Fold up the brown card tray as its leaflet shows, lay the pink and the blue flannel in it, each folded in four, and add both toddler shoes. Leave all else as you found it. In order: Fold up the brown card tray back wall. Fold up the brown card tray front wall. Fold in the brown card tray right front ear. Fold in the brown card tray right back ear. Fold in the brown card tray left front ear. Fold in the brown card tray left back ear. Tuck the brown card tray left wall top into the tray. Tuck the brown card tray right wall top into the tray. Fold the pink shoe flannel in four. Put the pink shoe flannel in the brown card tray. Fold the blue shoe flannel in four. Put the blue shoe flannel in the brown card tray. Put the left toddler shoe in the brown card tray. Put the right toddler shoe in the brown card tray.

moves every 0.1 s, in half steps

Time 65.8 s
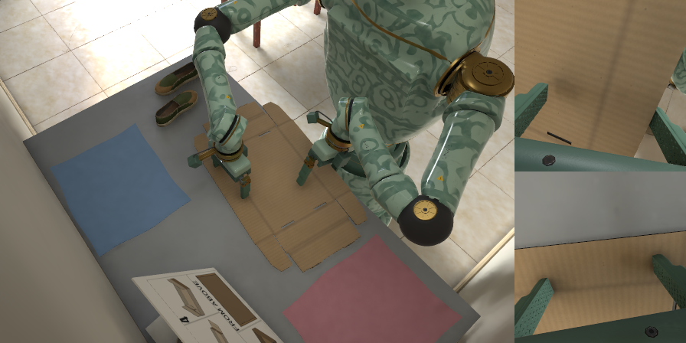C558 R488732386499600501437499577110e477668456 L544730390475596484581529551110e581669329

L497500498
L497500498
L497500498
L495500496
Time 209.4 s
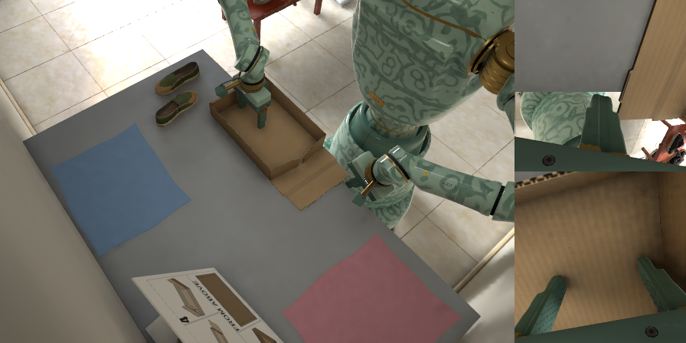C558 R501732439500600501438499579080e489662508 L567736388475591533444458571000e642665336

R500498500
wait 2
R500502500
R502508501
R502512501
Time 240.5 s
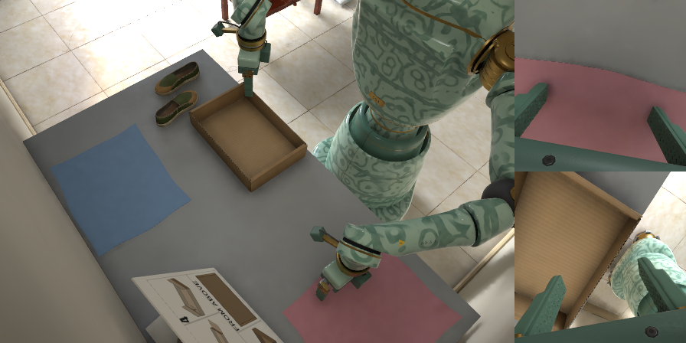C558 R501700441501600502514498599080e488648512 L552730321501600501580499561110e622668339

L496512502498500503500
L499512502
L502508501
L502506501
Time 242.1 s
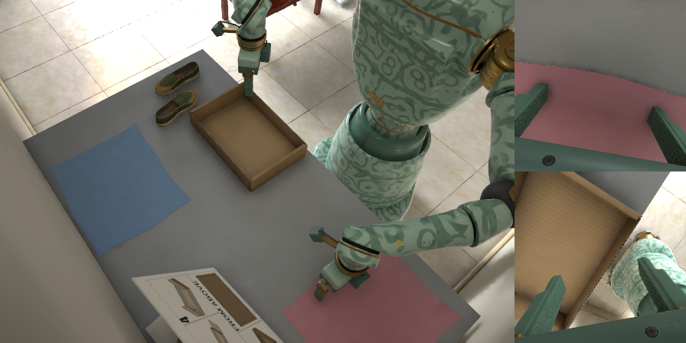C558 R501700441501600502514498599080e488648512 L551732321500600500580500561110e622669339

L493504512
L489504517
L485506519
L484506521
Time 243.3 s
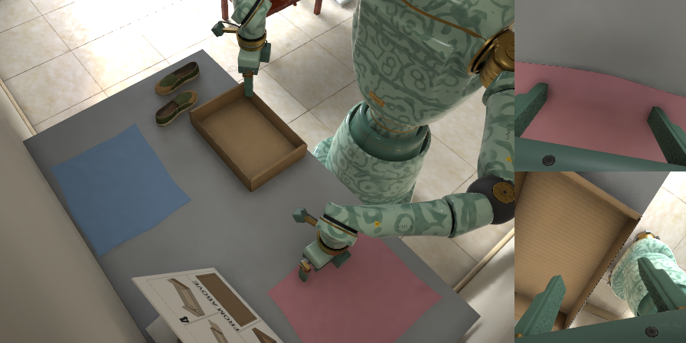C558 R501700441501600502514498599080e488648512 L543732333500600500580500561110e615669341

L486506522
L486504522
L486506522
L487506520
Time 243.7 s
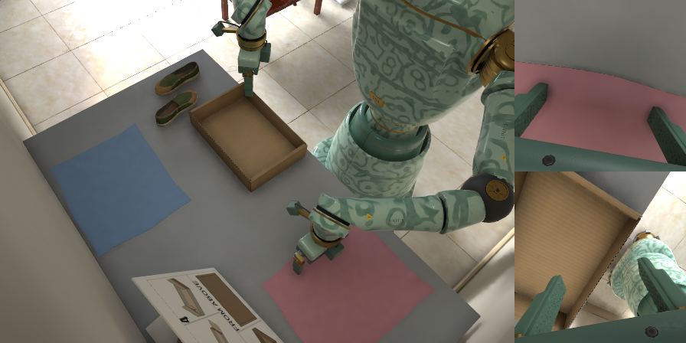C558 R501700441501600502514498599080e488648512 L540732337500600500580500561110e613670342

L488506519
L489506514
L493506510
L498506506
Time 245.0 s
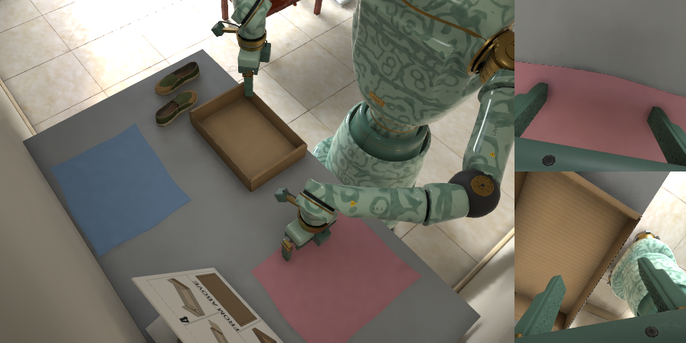C558 R501700441501600502514498599080e488648512 L533732345500600500580500561110e607670345

L478506531
L480504530
L480504530
L481504528
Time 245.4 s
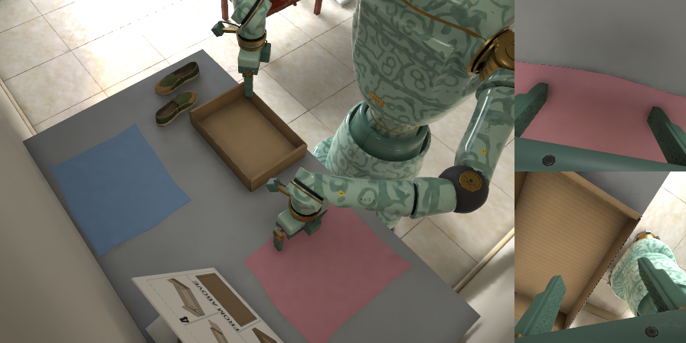C558 R501700441501600502514498599080e488648512 L529732351500600500580500561110e602670347

L480504530
L478506529
L478506529
L480504530
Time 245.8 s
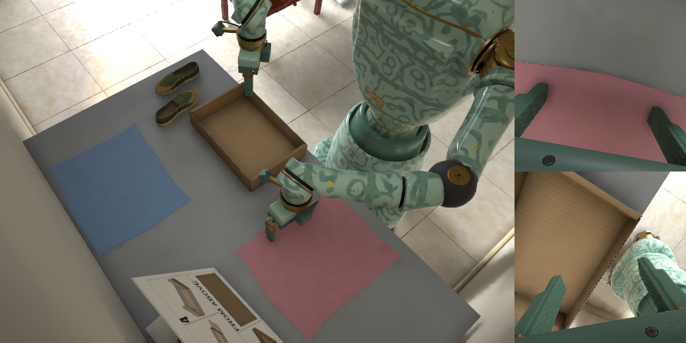C558 R501700441501600502514498599080e488648512 L525732357500600500580500561110e598670350

L480504530
L480506530
L480504530
L480504530
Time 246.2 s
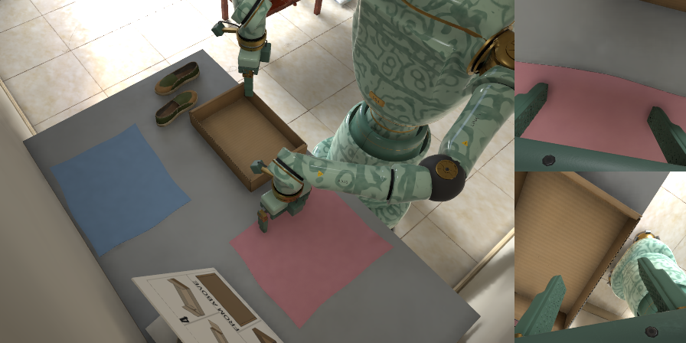C558 R501700441501600502514498599080e488648512 L520732363500600500580500561110e593670353

L480504530
L480506530
L485506523
L489506517
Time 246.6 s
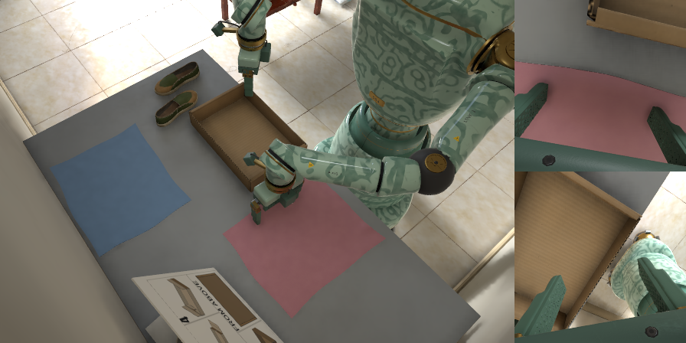C558 R501700441501600502514498599080e488648512 L517732367500600500580500561110e589670357

L494504511
hold
L499506502
hold
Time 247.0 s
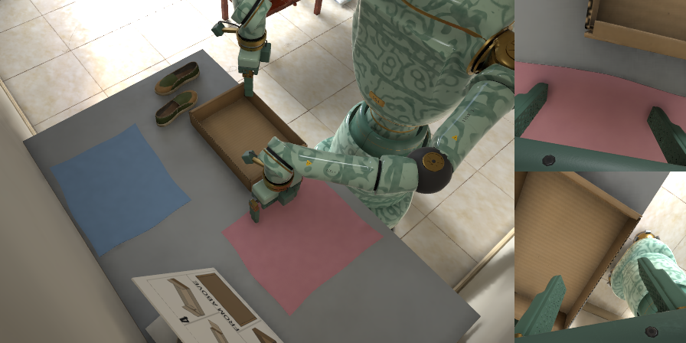C558 R501700441501600502514498599080e488648512 L516732368500600500580500560110e588670357

hold
L502496501502500501500
L502486501503502500500
L502470501
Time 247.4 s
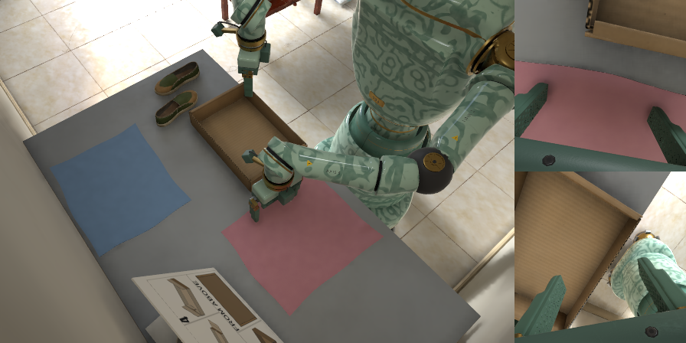C558 R501700441501600502514498599080e488648512 L516730368500600501580499560110e588670357

L502458501500498500500
L504448495500490500500
L506446492500482500500
L507450490500478500500
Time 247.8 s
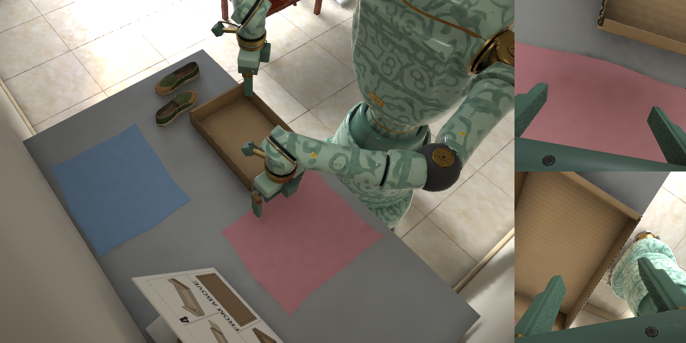C558 R501700441501600502514498599080e488648512 L517719367500600501574500567110e589664355

L509462492500478500500
L506478495500486500500
L501492498
hold
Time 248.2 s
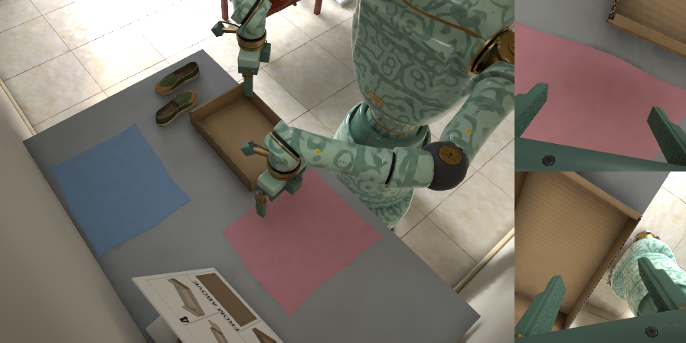C558 R501700441501600502514498599080e488648512 L517716366500600501569500573110e590661354

hold
hold
B502500500
B505501500
B509501500
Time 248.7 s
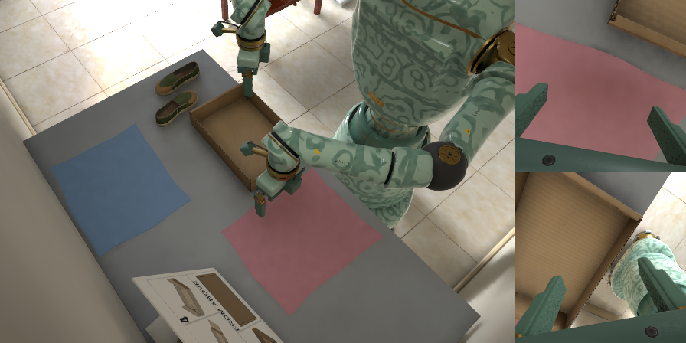C558 R500700441501600502514498599080e488648511 L517715366500600501569500573110e589661353

B512501500
B514502500
B516502500
B519502500
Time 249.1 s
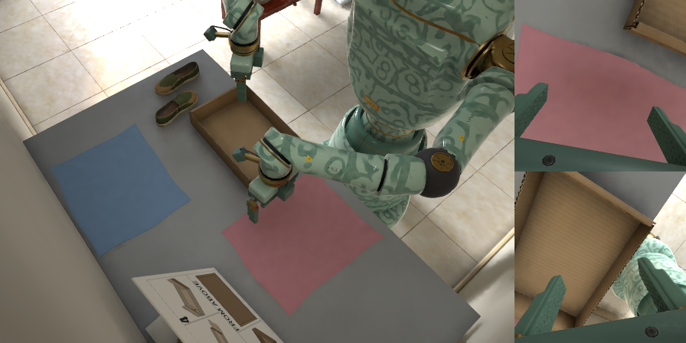C558 R496700436501600502514498599080e484648507 L513716362500600501569500573110e585661349

B519503500
B519503500
R503498500 B518502500
B517502500
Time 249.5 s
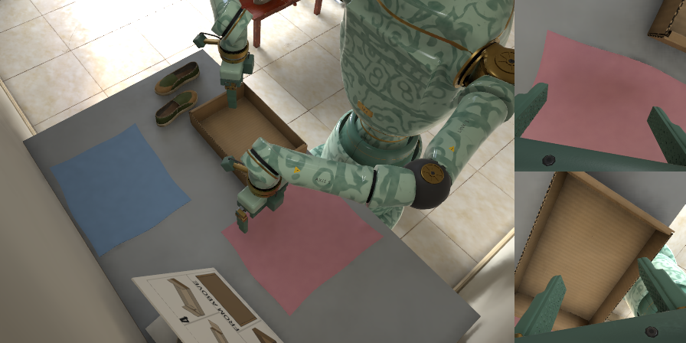C558 R490700431501600502514498599080e478648501 L507716356500600501569499573110e579661344

B514502500
L502498501 B511501500
B508501500
hold
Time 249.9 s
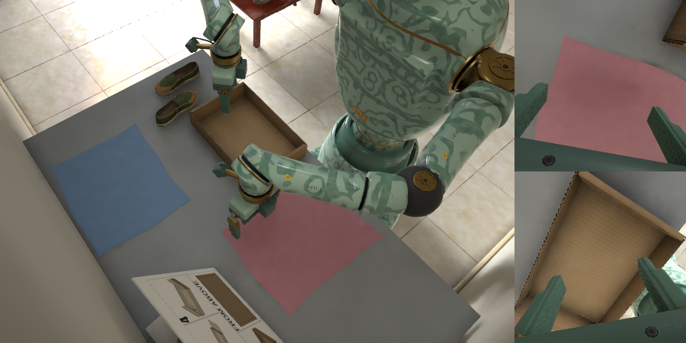C558 R487700427501600502514498599080e474648498 L503716352500600501569499573110e576660340

hold
hold
hold
hold
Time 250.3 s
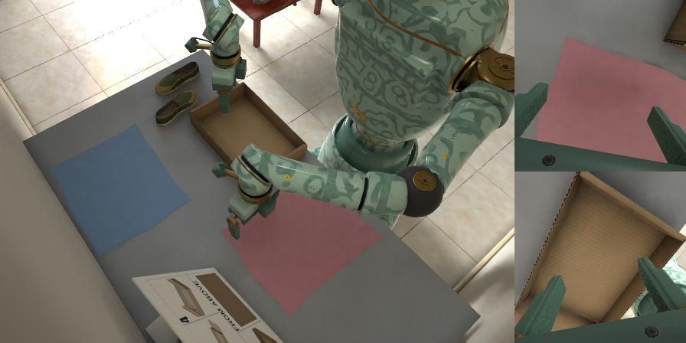C558 R486700427501600502514498599080e474648497 L503715352500600501569500573110e576660340

R510502493500496500470 L501500498500494500460
R522504481500492500500 L505500496500488500460
R533506470500488500500 L506500492500482500460
R541508463500486500500 L507500490500476500480
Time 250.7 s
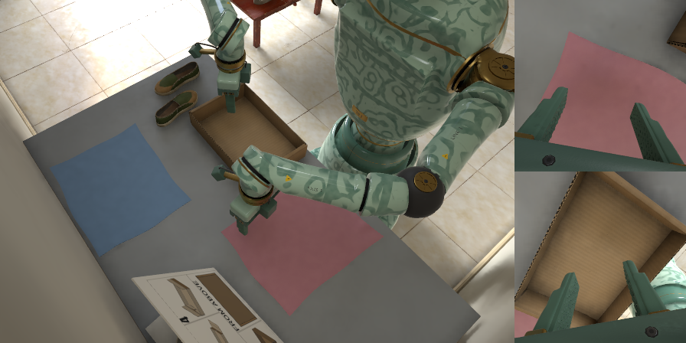C558 R490701423501600502509498600050e474648493 L504716351500600501563499578069e576660339

R546510460499484502500 L507500490500472500500
R547510458499484502500 L509500489500472500500
R546510460498484499500 L509502489500474500500
R546510460498482499500 L507502490500474500500
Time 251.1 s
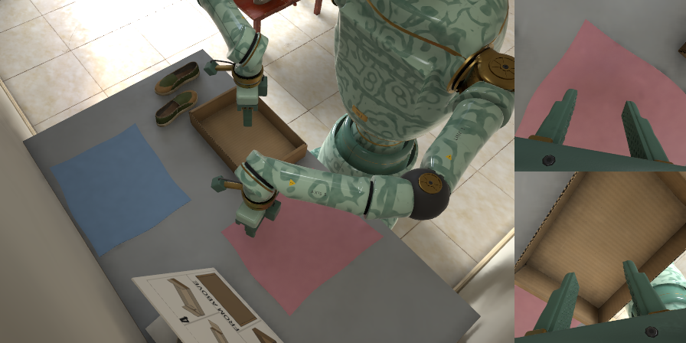C558 R500703414500600502497498600050e475649482 L505716349500600501546499589050e578660338

R546510460498482499500 L507500490500474500500
R547510458499484502500 L509500492500472500500
R546510460499484502500 L510502490500472500500
R546510460498484499500 L507502490500474500500
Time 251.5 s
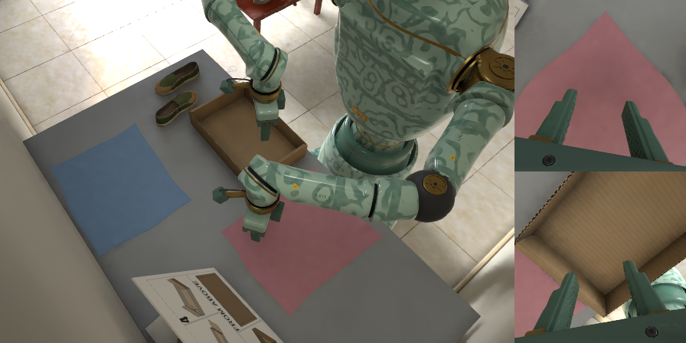C558 R510705406500600501484499599050e478650470 L507717347500600501527499596050e580659337

R545510459498484499500 L507502490498474499500
R546508460500484500500 L507502490498474499500
R546508460499482502500e525512448 L507500490500474500500
R546510460497482500500e525514454 L509500489500474500500
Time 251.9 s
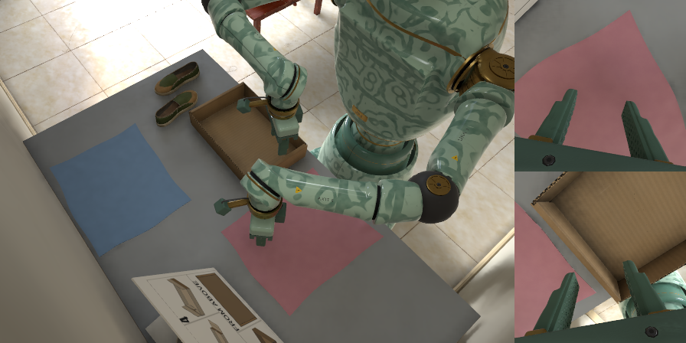C558 R519708396500600501472499596050e483651459 L508717345500600500508500600050e581658336

R546510460498484499500 L507500490500474500500
R546510460498484499500 L509500492500472500500
R546512460497484500500 L509502492500472500500
R545512459497484500500 L507502490500474500500
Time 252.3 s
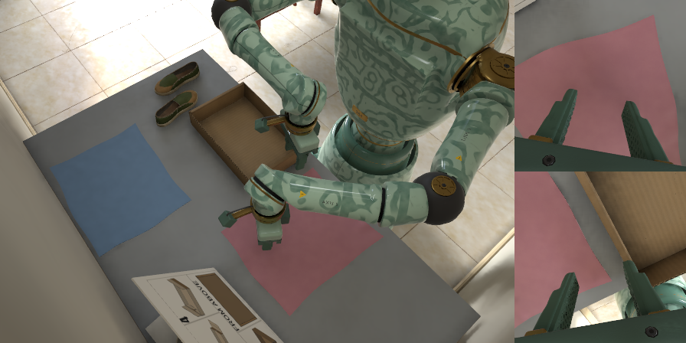C558 R529710388500600500461500592050e490653449 L510718342500600500487500599050e582657335

R543516460500484500500 L504504488500474500500
R544520463500486500500 L503508487500474500500
R545524461500486500500 L501512486500472500500
R542524462498486499500 L501512486500474500500
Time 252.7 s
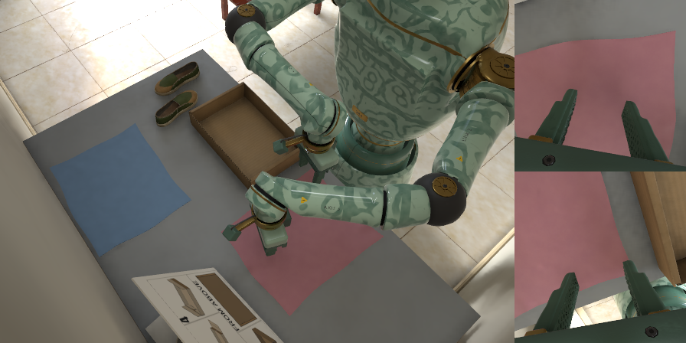C558 R538715379500600501451499587050e499654439 L510720340500600500468500595050e583657334

R542524462497486500500 L501510486500474500500
R542524462497486500500e544520466 L500510487500474500500
R544522463498486499500e547520465 L500512487500472500500
R542526465500486500500e547520468 L501514486499474502500
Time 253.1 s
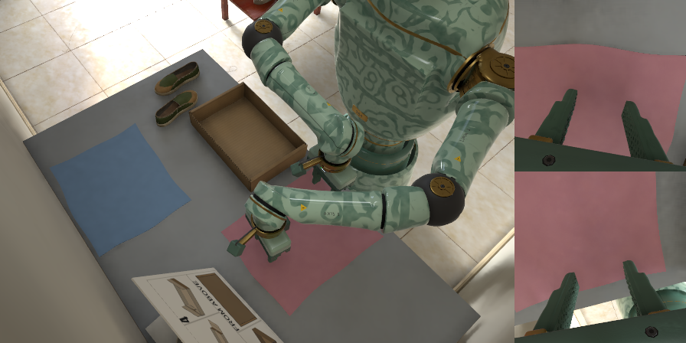C558 R547720371500600500442500581050e508658432 L510723337500600500450500586050e582658335

R531536473 L499518484499476502500
R521548483497496500500 L499524484500480500500
R509546492 L497530490
R505532496 L498530493
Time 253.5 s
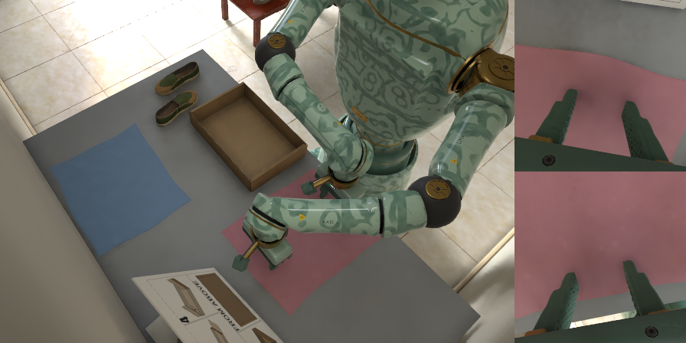C558 R551729366500600500438500579050e514663428 L510728333500600500438500579050e582661335

R504516498500500500500 L498518496
hold
hold
hold
hold
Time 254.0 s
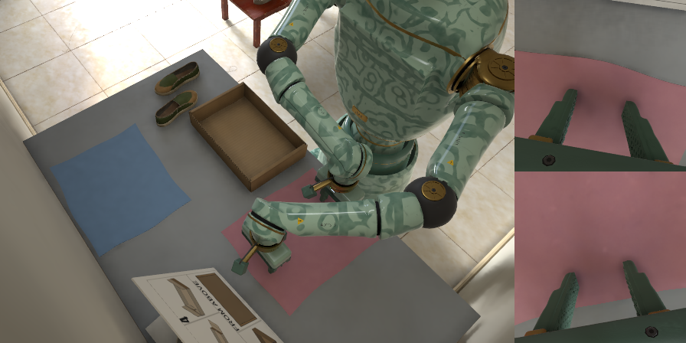C558 R552731366500600500438500579050e515665428 L509730333500600500439500579050e581662336

R500500500 L502500501
R504504498 L503506500500498500500
R506510495 L501512498
R505510496 L501512498
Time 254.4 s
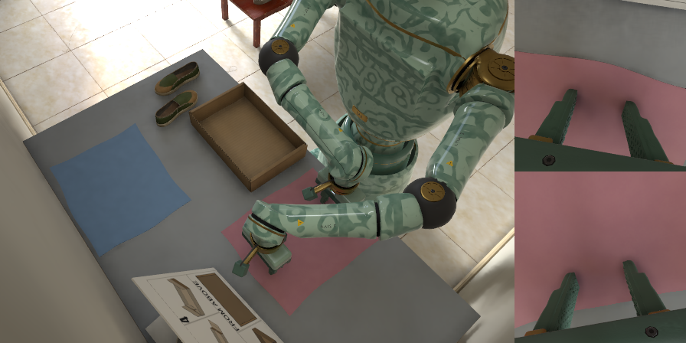C558 R552732365500600500438500579050e516665427 L509732332500600500438500578050e581663336

R503506500 L500508500
hold
hold
L500506500500500500500
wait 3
L503504500
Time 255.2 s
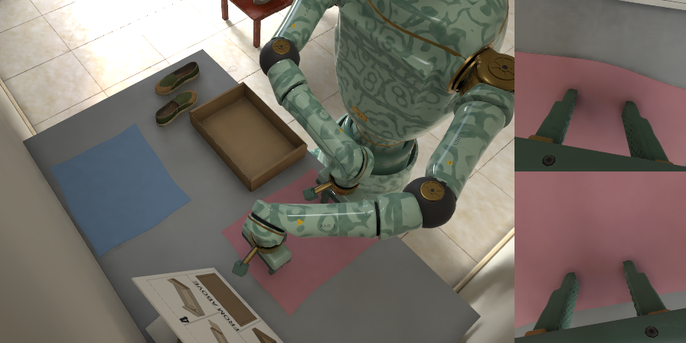C558 R553732365499600500438500579050e517666427 L510732333500600500438500578050e581663336

hold
hold
L500506500
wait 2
R500504500501500498497 L500506500500500500497
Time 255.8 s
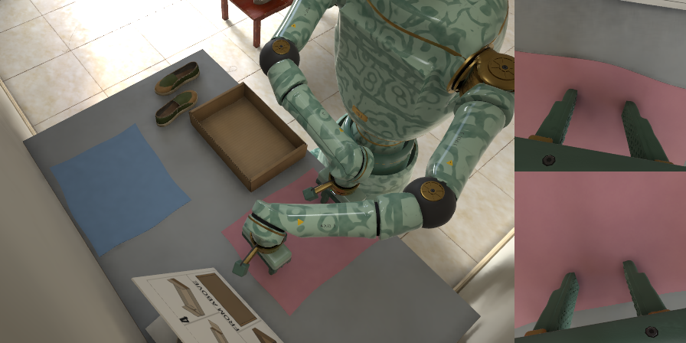C558 R553732365500600500438500579050e517666427 L510732333500600500438500578050e581663336

hold
R500504500500500500497 L501504498500500500497
hold
R500504500500500500497 L500506500500500500497
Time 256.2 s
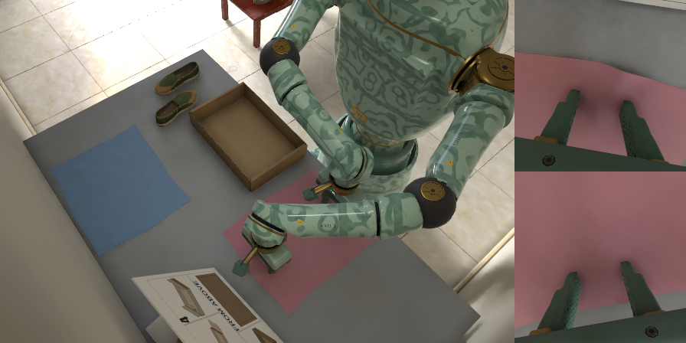C558 R553732365500600500438500579042e517666427 L510732332500600500438500578042e581663336

hold
R502504501498500499497 L502504501500500500497
hold
R500504500501500498497 L501506498500500500497
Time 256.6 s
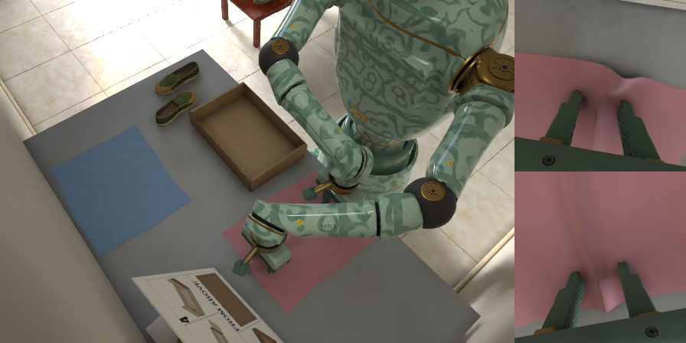C558 R553732365500600500439500579037e516666427 L510732333500600500438500578037e581663336

hold
R501504498500500500497 L500506500500500500497
hold
R500504500500500500497 L500506500500500500497
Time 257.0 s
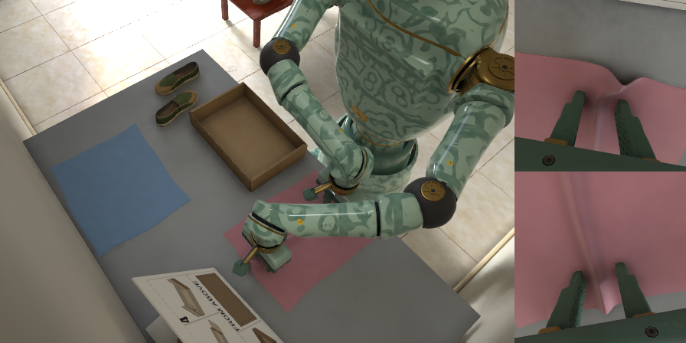C558 R553732365500600500439500579031e517666427 L509732333500600500438500578032e581663336

hold
R500504500500500500497 L503506500500500500497
hold
R502506501500500500497 L500506500500500500497
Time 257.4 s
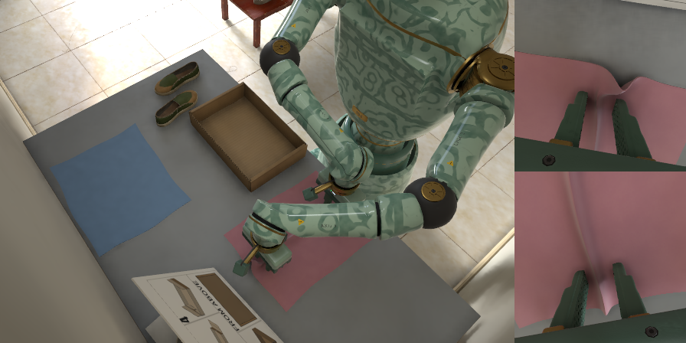C558 R553732365500600500439500579026e517666427 L510732332500600500438500578026e582663336

hold
R500504500501500498497 L500504500500500500497
hold
R500504500500500500497 L501506498500500500497
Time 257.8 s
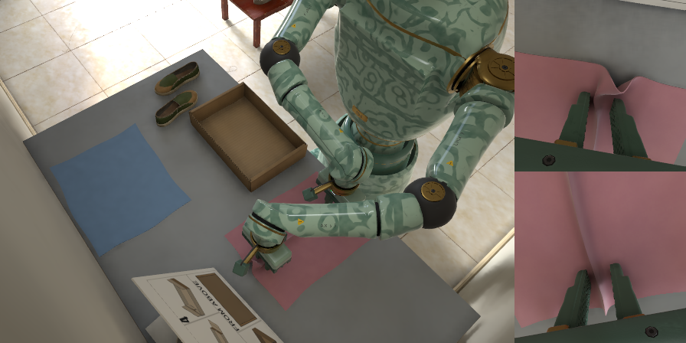C558 R553732365500600500439500579021e517666427 L509732333500600500438500578021e581663336

hold
R500504500500500500497 L503506500500500500497
hold
R502504501500498500497 L500506500500500500497
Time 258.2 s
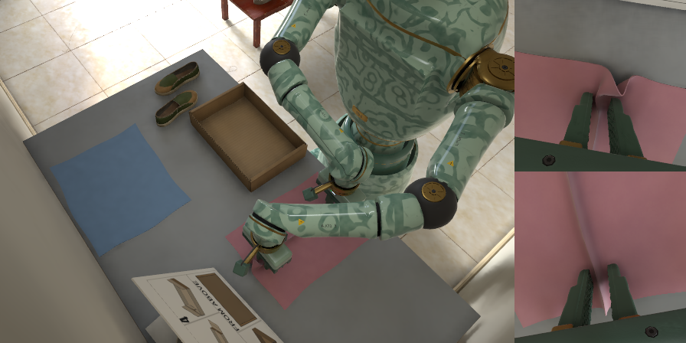C558 R553732365500600500439500579016e517666427 L510732332499600499438500578016e582663335

hold
R500506500500500500497 L500506500501500498497
hold
R500504500501500498497 L500504500500500500497
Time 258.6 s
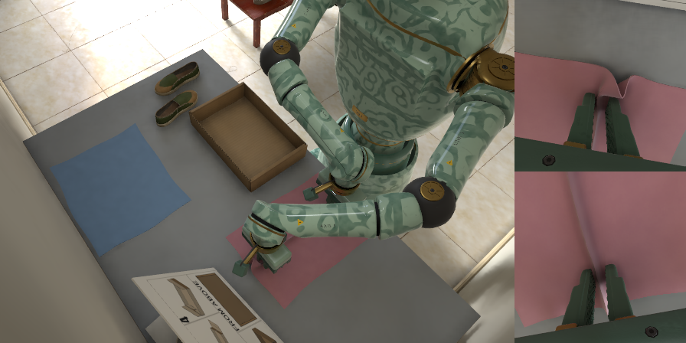C558 R553732365500600500439500579012e517666427 L509732333500600500438500578012e581663336

hold
R500504500500500500497 L501506498500500500497
hold
R500504500500500500497 L502506501500500500497
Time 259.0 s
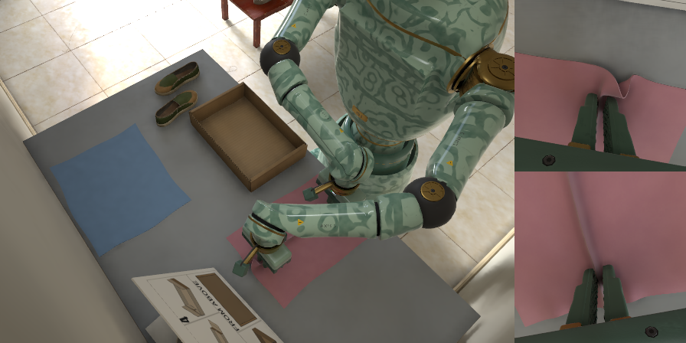C558 R553732365500600500439500579003e517666427 L510732332500600500438500578004e581663336

hold
R499506502 L500506500500500500497
R499504502500500500497
hold
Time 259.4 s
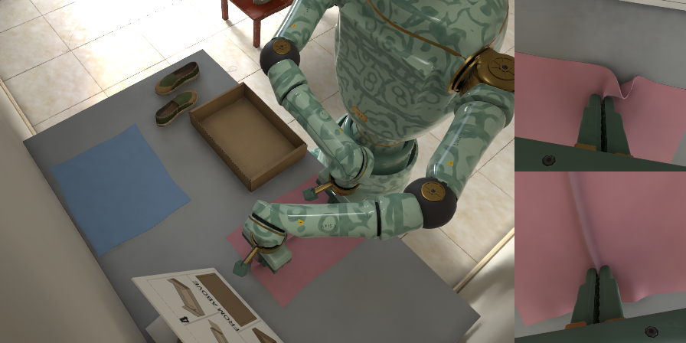C558 R553732365500600500439500579002e517666427 L510732332500600500438500578002e581663336

hold
R499506502500500500506
L500506500500500500506
R500504500
hold
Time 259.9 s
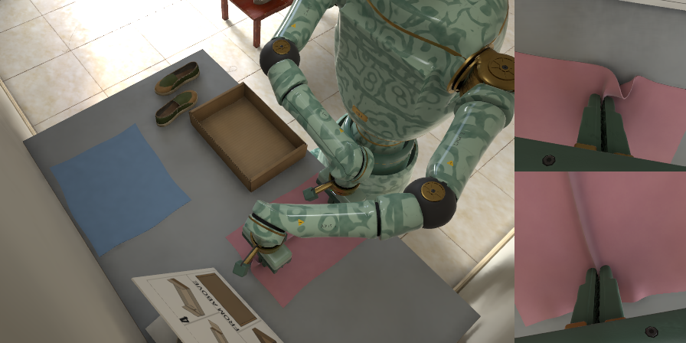C558 R553732365500600500439500579002e517666427 L510732332500600500438500578002e581663336

hold
hold
R499506502
L500504500
R499504502
L500506500
hold
hold
R500506500
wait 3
R499498502 L500498500500502500500
R499488502 L500490500
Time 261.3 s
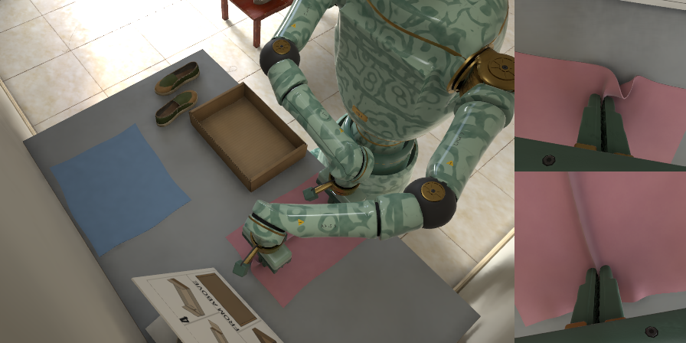C558 R553732365500600500439500579002e517665427 L510732332500600500438500579002e582663336

R500476500 L500476500
R502466501501498498500 L502466501
R502464501 L502464501
R502466501 L502466501501500498500
